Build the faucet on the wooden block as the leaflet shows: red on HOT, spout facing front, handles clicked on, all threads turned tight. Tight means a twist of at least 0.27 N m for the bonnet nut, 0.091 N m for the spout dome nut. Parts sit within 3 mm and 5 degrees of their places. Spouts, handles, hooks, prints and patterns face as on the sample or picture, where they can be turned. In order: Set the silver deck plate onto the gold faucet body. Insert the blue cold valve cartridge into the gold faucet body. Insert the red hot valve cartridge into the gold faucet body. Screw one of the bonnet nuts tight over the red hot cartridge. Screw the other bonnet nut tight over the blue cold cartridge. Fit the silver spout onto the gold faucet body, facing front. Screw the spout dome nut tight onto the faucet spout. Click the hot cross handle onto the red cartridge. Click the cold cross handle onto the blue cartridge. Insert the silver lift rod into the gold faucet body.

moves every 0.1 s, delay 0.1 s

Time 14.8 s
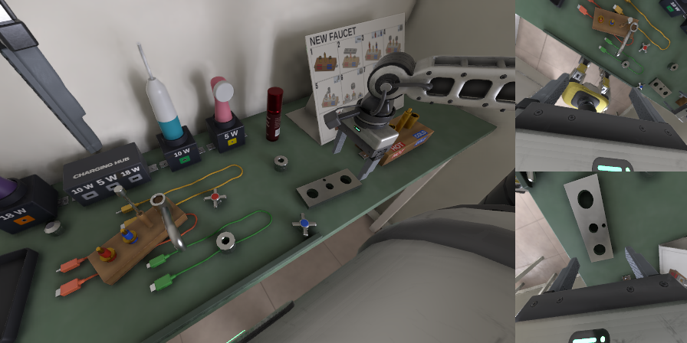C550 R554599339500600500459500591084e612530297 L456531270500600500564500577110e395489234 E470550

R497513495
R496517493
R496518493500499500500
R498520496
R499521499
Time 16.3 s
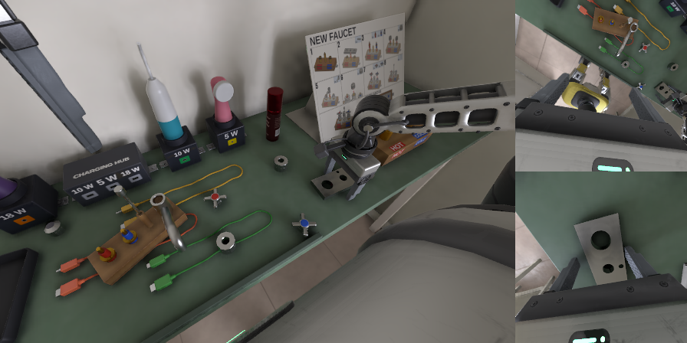C550 R552616336500600500458500591060e609532302 L456531270500600500564500577110e395489234 E470550

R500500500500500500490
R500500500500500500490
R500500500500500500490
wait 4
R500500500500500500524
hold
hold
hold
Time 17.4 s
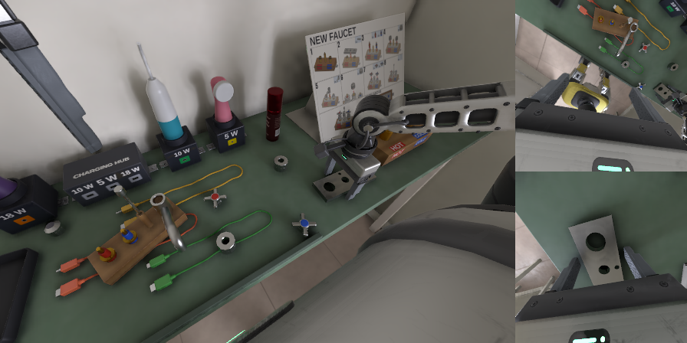C550 R552616336500600500458500591084e609532302 L456531270500600500564500577110e395489234 E470550

R502499501
R504497502
R509496505
R515497508
R519499509
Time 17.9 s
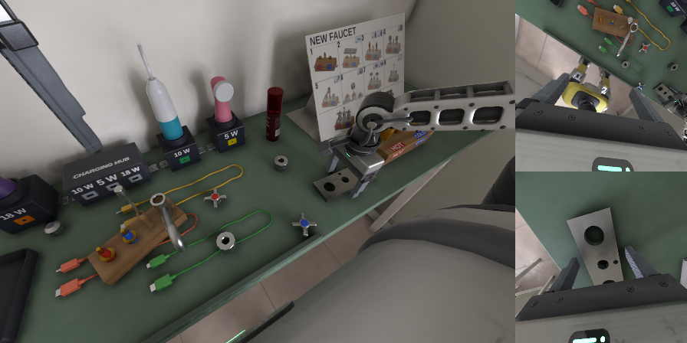C550 R556615338500600500458500591084e610531300 L456531270500600500564500577110e395489234 E470550

R521500509
R518502508500500499500e504501494
R512503506e502502497
R506503503e501501499
R503501501e500499500
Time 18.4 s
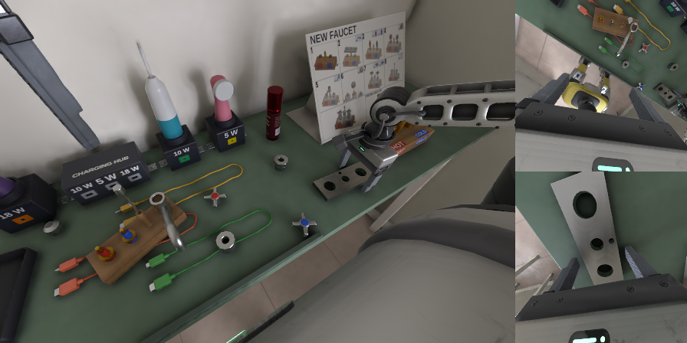C550 R564615342500600500458500591084e612530297 L456530270500600500564500577110e395488234 E470550

Re500500500
hold
R499500500500500500460
R500500500500500500460
R500500500500500500460
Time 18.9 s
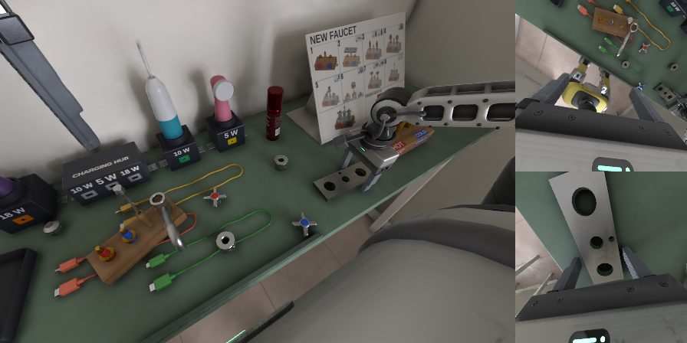C550 R564615342501600500458500591060e612530297 L456530270500600500564500577110e395488234 E470550

R500500500500500500490
R500500500500500500490
R500500500500500500490
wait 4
R500485500
R503469502
R515461506e509498482
R527460510499499500500e510500480
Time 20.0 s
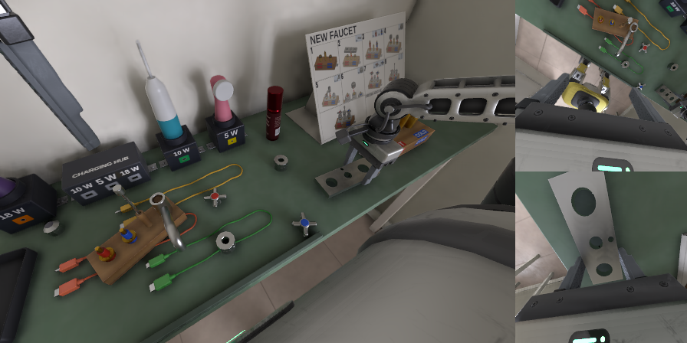C550 R566605343501600500458500591060e614529292 L456530270500600500564500577110e395488234 E470550

R536464514499498501500e507500481
R541469517500498500500e505500485
R543471517500498500500
R543470517500498500500
R544470518500498500500
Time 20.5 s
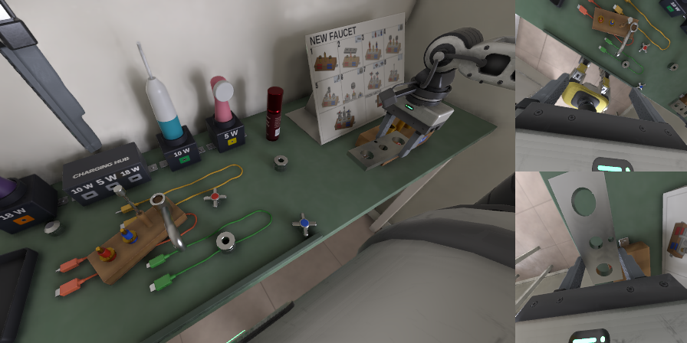C550 R586589350500600500455500589060e617529285 L456531270500600500564500577110e395489234 E470550

R544471518500498499500
R543471517500498499500
R543472517501498499500
R544476518501498500500
R542484517500498500500
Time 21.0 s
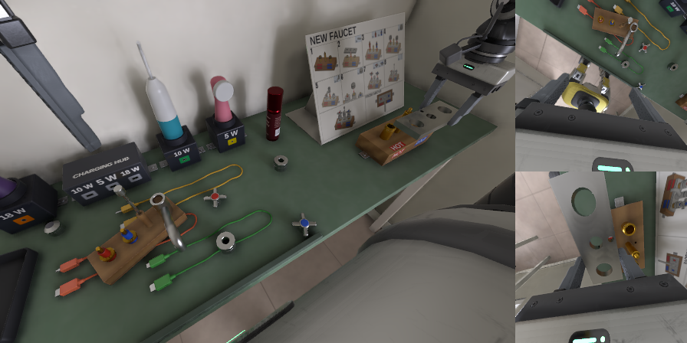C550 R609573360500600500452500588060e615528289 L456530270500600500564500577110e395489234 E470550

R527504511
R512522505
R503521501
R501511500
hold
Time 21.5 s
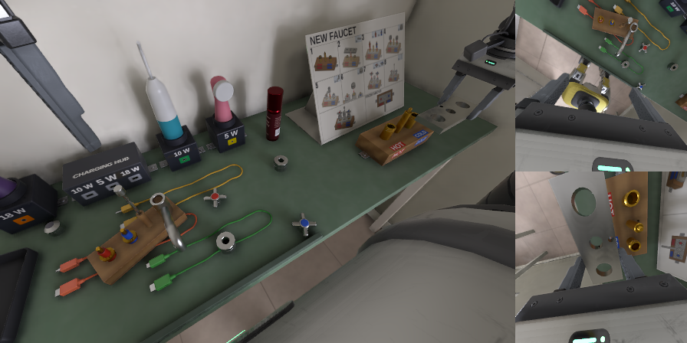C550 R619578364500600500451500587060e614528292 L456530270500600500564500577110e395489234 E470550

R500501500
hold
hold
R499500500
Re500504500 Le499500500
hold
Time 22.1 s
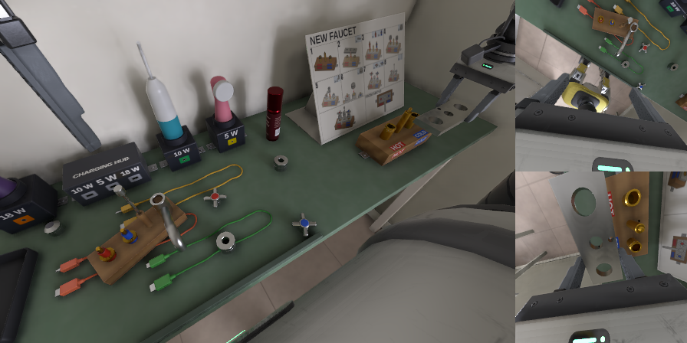C550 R619579363500600500451500587060e614529292 L456531270500600500564500577110e395489234 E470550

hold
hold
R495500512
R490500524
R486500532
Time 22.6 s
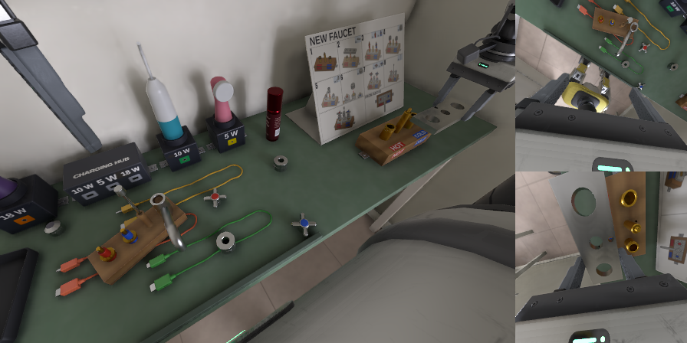C550 R617579369500600500451500587060e612529297 L456531270500600500564500577110e395489234 E470550

R485500532
R486503530500501499500
R489507526
R493514516
R497519506
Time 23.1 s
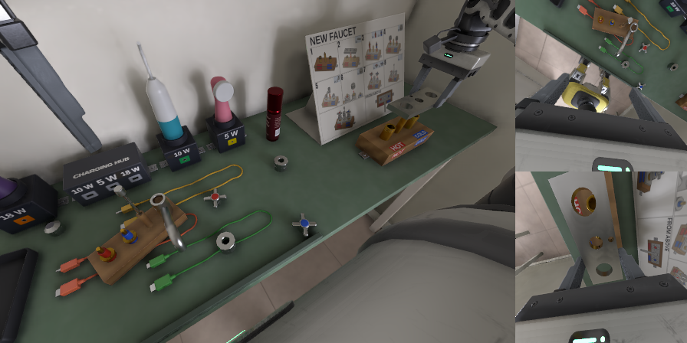C550 R610582382501600499451501587060e602530311 L456531270500600500564500577110e395489234 E470550

R500515501
R501507500
R500503500
hold
hold
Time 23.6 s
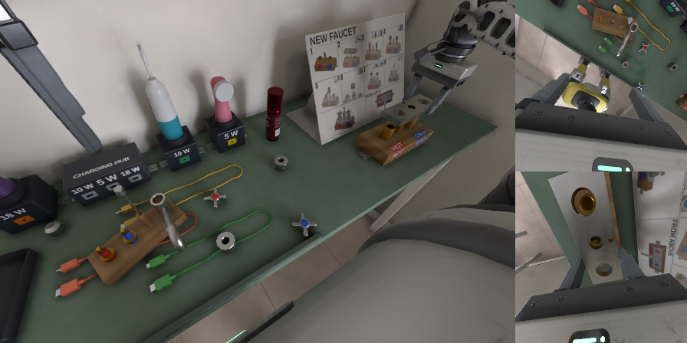C550 R610587383501600499451501587060e602531311 L456531270500600500564500577110e395489234 E470550

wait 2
R500500499
hold
R499501498500499500500
R499503499
R500505500
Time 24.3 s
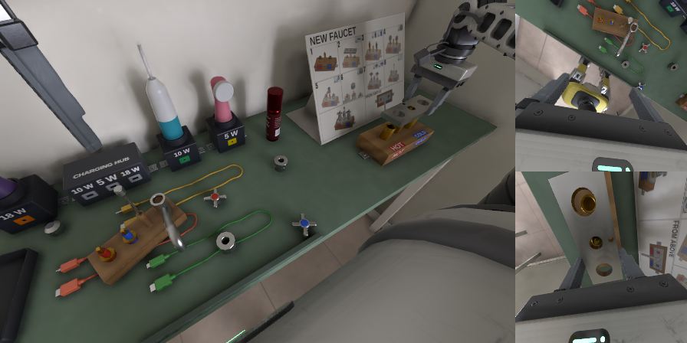C550 R610587382501600500451501587060e603531311 L456531270500600500564500577110e395489234 E470550

R500506500
R500505500
R500505500
R500505500
R500506500
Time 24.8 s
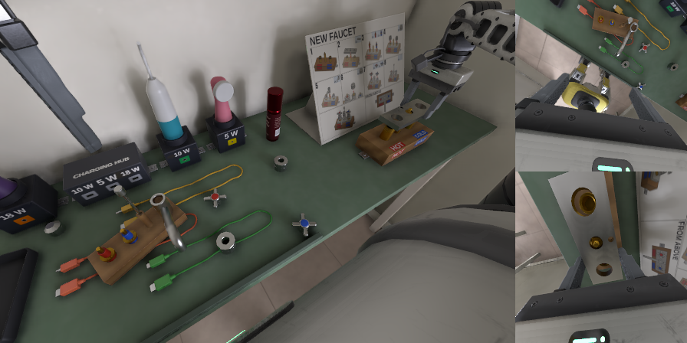C550 R610591382501600499451501587060e602532311 L456531270500600500564500577110e395489234 E470550

R500506500
R499505500
R499505500
R500505500
R501506500
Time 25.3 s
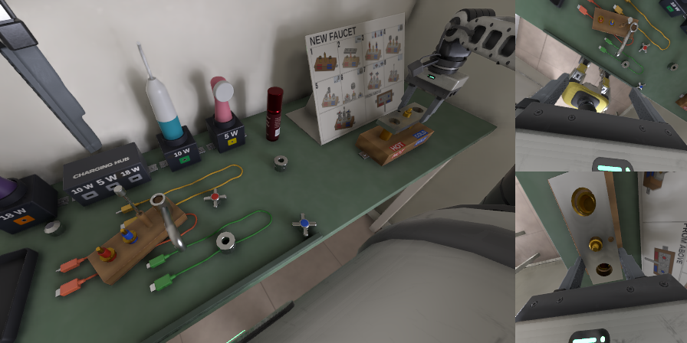C550 R610594382501600499451501587060e602532311 L456531270500600500564500577110e395489234 E470550

R500505500
R500505500
R500507500
R500506500
R500505500
